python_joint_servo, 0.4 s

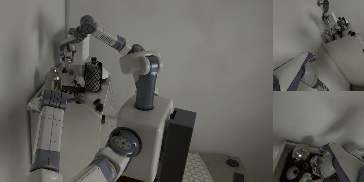R joints -45 130 83 89 91 -93 45, 554 -294 613, -1 0 -100, 99 -15 -1, 34, tips 15 21 124, 24 70 125, 6 71 125, -10 43 56, -22 42 51. L joints 107 84 -60 136 111 -66 24, 360 199 533, 20 -25 -95, -73 60 -32, 96, tips 15 12 123, 21 -106 124, 4 -106 125, -13 -107 122, -28 -104 102. Torso joints 731. Base. Camera -154 961 1039, 23 -90 -37, -95 -28 11
right.servo_j([-0.791, 2.261, 1.451, 1.549, 1.591, -1.621, 0.781])
right.gripper.move(0.034)
right.move_thumb(0.015, 0.021, 0.124)
right.move_index(0.024, 0.070, 0.125)
right.move_middle(0.006, 0.071, 0.125)
right.move_ring(-0.010, 0.043, 0.056)
right.move_little(-0.022, 0.042, 0.051)
left.servo_j([1.874, 1.459, -1.040, 2.381, 1.933, -1.159, 0.425])
left.gripper.move(0.096)
left.move_thumb(0.015, 0.012, 0.123)
left.move_index(0.021, -0.106, 0.124)
left.move_middle(0.004, -0.106, 0.125)
left.move_ring(-0.013, -0.107, 0.122)
left.move_little(-0.028, -0.104, 0.102)
torso.move(0.731)
base.move(0.000, 0.000, 0.000)

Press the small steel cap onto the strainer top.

right.servo_j([-0.804, 2.313, 1.443, 1.518, 1.595, -1.594, 0.790])
right.gripper.move(0.019)
right.move_thumb(0.017, 0.050, 0.116)
right.move_index(0.022, 0.057, 0.122)
right.move_middle(0.005, 0.058, 0.121)
left.servo_j([1.875, 1.458, -1.039, 2.382, 1.934, -1.159, 0.427])
